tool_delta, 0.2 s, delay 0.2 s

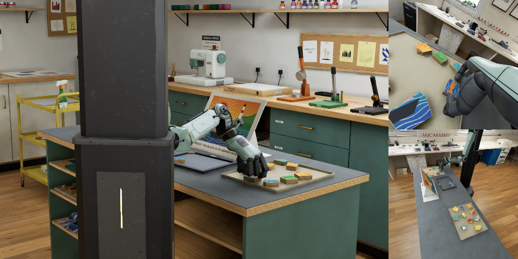R 217 580 2010, 15 98 12, 65 0 -76, 29, tips 22 23 129, 22 90 131, 8 52 90, -13 49 80. Base. Camera 599, 0 20 98, 100 0 0

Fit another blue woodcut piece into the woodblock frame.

R500500501500500500494t501504500i501495500m500500499r500500500 B500500500
